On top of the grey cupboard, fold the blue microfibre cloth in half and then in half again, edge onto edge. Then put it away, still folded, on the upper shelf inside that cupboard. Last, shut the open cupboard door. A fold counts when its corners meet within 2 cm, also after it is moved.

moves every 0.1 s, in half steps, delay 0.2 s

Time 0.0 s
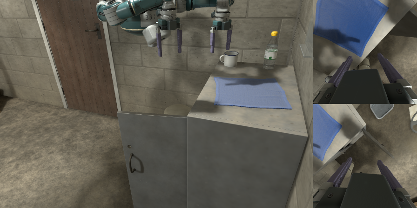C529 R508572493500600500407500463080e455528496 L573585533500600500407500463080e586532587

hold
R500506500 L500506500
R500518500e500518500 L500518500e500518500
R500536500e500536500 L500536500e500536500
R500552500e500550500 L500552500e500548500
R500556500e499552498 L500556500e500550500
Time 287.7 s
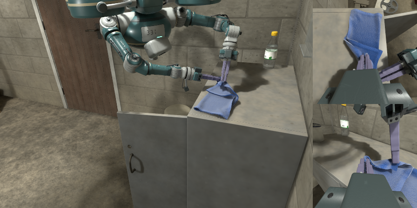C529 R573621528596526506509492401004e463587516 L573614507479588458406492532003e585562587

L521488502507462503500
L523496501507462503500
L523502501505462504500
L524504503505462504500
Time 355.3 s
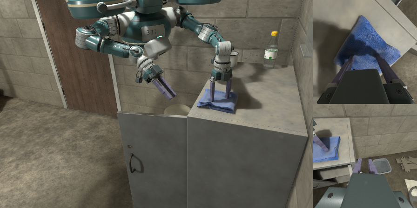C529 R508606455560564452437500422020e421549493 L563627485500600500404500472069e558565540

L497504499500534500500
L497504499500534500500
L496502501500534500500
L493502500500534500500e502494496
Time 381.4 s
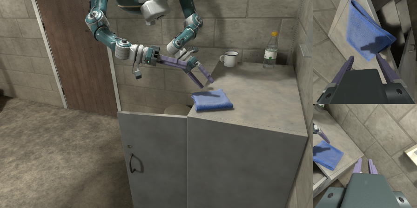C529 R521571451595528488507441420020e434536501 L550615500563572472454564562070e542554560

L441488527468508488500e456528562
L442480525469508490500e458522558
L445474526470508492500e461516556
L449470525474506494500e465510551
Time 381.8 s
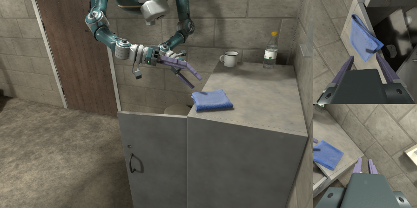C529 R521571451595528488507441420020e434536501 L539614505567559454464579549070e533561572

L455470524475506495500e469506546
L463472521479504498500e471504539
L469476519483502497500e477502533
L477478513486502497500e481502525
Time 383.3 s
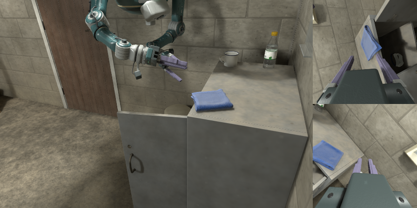C529 R521572451595527488507441420020e434536501 L525605512566541437471591528070e522564588

R500554500e504550502 L500554500e498546497
R500560500e507552503 L500560500e497548495
R500558500e506552501 L500556500e498548497
R500550500e500550500 L500550500e499548498
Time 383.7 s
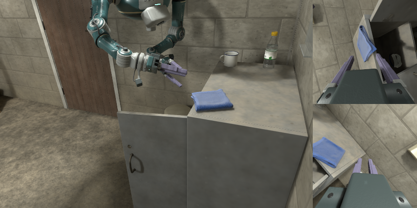C529 R521581452595528488507441420020e434543501 L525614512566541437471591528070e522571588

R500546500e497546499 L500546500e500546500
R499544498e497546499 L500544500e500546500
R502546499e498546501 L500546500e500546500
R502546499e498546501 L501546502e500546500
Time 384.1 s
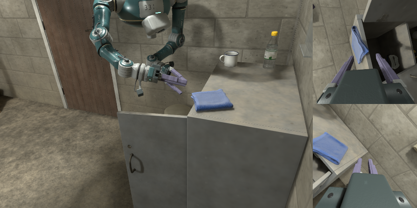C529 R521591452595527488507441420020e435553501 L525624512566541437471591528070e522580587

R500546500e497546499 L501546502e500546500
R500544500e497546499 L500544500e498546501
R500538500e492544498 L500538500e501546502
R500526500e489536498 L500528500e501540502
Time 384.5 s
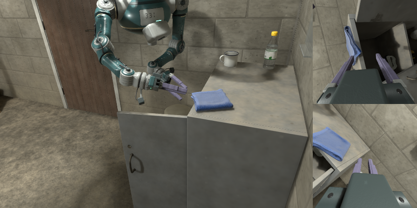C529 R521599452595527488507441420020e435562501 L525633512566541437471591528070e522589588

hold
hold
hold
hold
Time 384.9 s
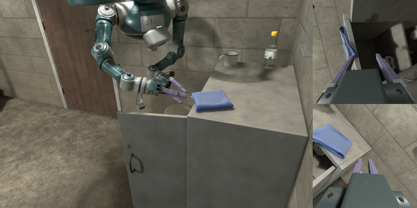C529 R521604452595527488507441420020e433568501 L525637513566541437470591528070e522597588

hold
R500502500 L505492494493500493500
L511482488485500486500
L517474483479500480500
L519470482478500479500
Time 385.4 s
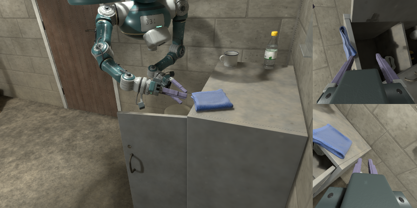C529 R521604452595528488507441420020e433568501 L525637512567539437472592527070e522596588

L519470482480498478500
L517476486483498483500
L510486490489500488500
hold
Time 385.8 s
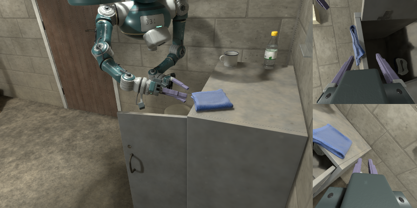C529 R521604452595527488507441420020e433568501 L528632509571521433485598514070e522596585

L500498500
hold
hold
L507504495495498496500
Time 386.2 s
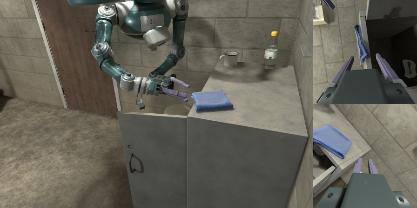C529 R521604452595527488507441420020e433568501 L530630508572513432490599509070e522596583

L510504490492498491497
L516502484489498488500
L519502485489498488500
L519502485
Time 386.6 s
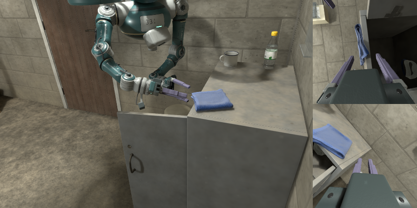C529 R521604452595527488507441420020e433568501 L531630507573510432493600506070e521596581

L517500486496498498497
L517500486
L517502486500500500500
L516502484
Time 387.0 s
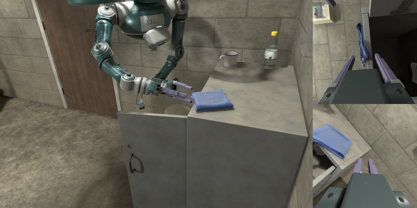C529 R521604452595527488507441420020e433568501 L534630504574502433498600501064e520595577

L516502484500500500496
L515500487
L512502489
L507500493
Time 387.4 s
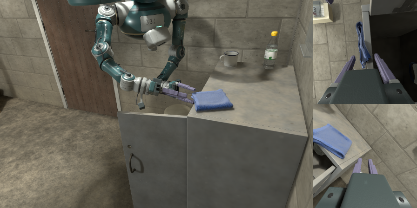C529 R521604452595527488507441420020e433568501 L537630501574502433498600501060e521595575

hold
hold
hold
L502500499502502499490
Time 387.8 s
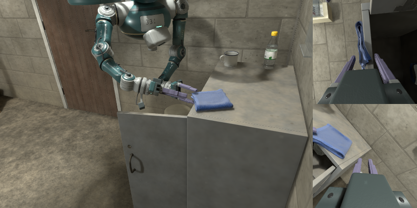C529 R521604452595527488507441420020e433568501 L539630499574502433498600501060e522595574

L502500499502502499481
hold
hold
hold
hold
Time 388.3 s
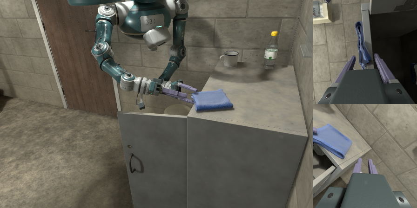C529 R521604452595527488507441420020e433568501 L539630499574502432499600501055e522595574

hold
L500500500500500500493
hold
hold
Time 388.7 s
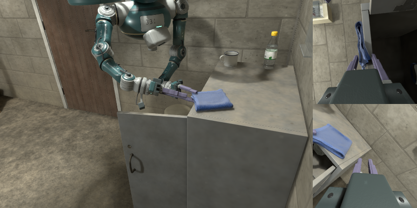C529 R521604452595527488507441420020e433568501 L539630499574502432499600502041e522595574

hold
L500500500500500500490
L499500503500500500490
L498500504500500500497
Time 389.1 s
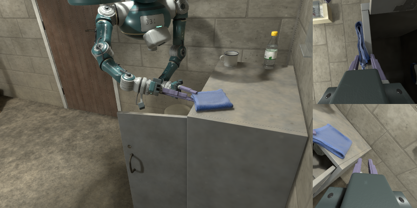C529 R521604452595527488507441420020e433568501 L539630499574502432499600502030e522595574

hold
L497500502500500500495
L497498502
hold
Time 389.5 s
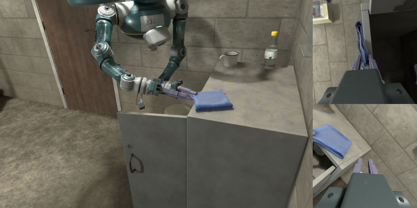C529 R521604452595527488507441420020e433568501 L539630500574502432499600501019e522595575

hold
L498500501
hold
hold
hold
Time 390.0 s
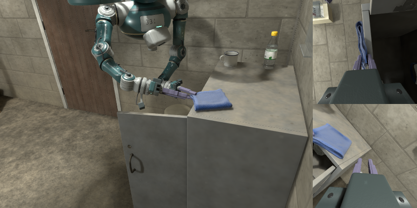C529 R521604451595527488507441420020e433568501 L538630500574502432499600501018e522595575

L500500500500500500512
L501498502500500500527
hold
hold
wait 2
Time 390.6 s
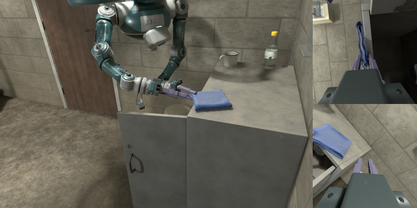C529 R521604452595527488507441420020e433568501 L538630500574502432499600501028e523595575

hold
L500500500500500500510
hold
hold
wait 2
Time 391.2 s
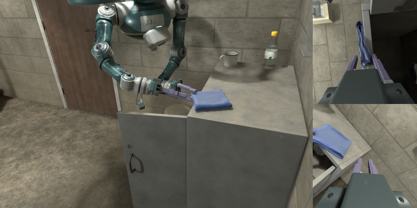C529 R521604452595527488507441420020e433568501 L538630500574502432499600501045e523595575

hold
hold
L497500502
L493500505
L488500508
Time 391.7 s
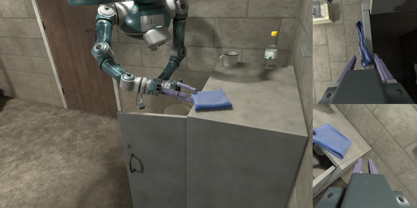C529 R521604452595527488507441420020e433568501 L538630500574502432499600501055e523595575

L488498511
L486498512
L488498511
hold
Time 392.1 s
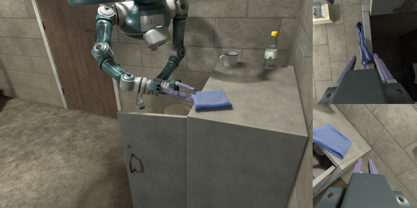C529 R521604452595528488507441420020e433568501 L536629502574502432499600501055e522595576

hold
hold
L499500503500498500492
L499500503499498498485
L499496503
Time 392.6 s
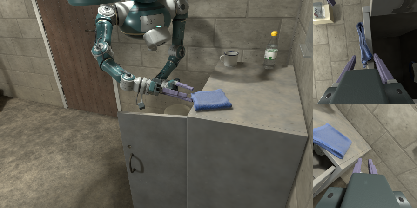C529 R521604452595527488507441420020e433568501 L535629503574502432499600501055e521595577

L498494501500500500478
L497492502
L497492502500500500483
L498490501
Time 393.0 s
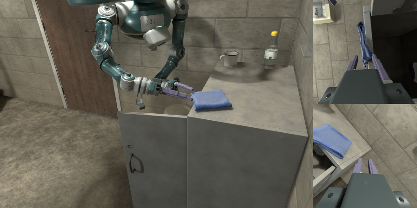C529 R521604452595527488507441420020e433568501 L535628504574502433499600501039e521595577

L501490502500500500492
hold
L500494500
hold
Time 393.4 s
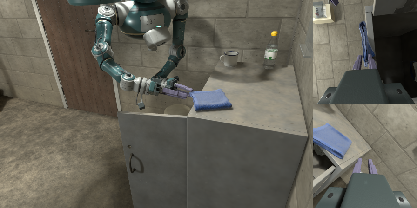C529 R521604452595527488507441420020e433568501 L535627504574502433499600501019e522595578

hold
hold
L502500499500500500491
hold
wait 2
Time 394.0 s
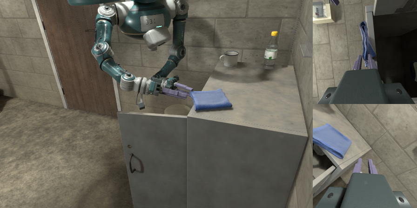C529 R521604452595527488507441420020e433568501 L535626504574502433499600501019e522596579

L500500500500500500497
hold
L500500500500500500503
hold
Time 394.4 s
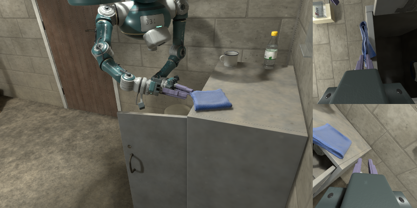C529 R521604452595527488507441420020e433568501 L535626504574502433499600501006e522596579

L500500500500500500495
hold
hold
hold
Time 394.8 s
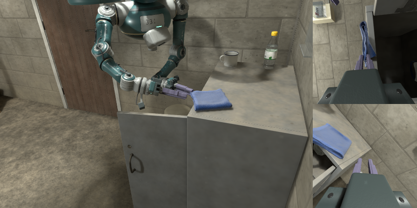C529 R521604452595527488507441420020e433568501 L535626504574502433499600501009e522596579

hold
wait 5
L500502500500500500511
L500506500500502500527
L499508498
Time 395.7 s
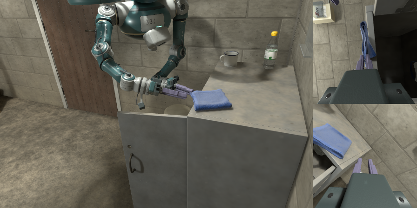C529 R521604452595527488507441420020e433568501 L535626504574502433499600501005e522596579

L500510500500500500536
L499510498
L498512501500500500523
L500512500
